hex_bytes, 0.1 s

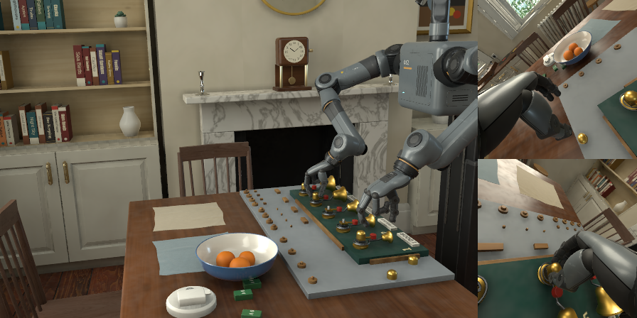R 273 569 1718, 0 100 -1, -86 1 51, 17, tips 17 29 123, 25 63 125, 6 63 124, -14 43 56. L 357 472 1195, 0 100 0, 98 0 19, 63, tips 17 -7 124, 27 -86 125, 6 -87 125, -13 -40 67. Base. Camera 654, -1 24 97, 100 3 0

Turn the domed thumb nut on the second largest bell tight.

8008008007F0800980F84800800800800800800800800800800800800800800800800800800582800800800800800800800800800800800800800800800
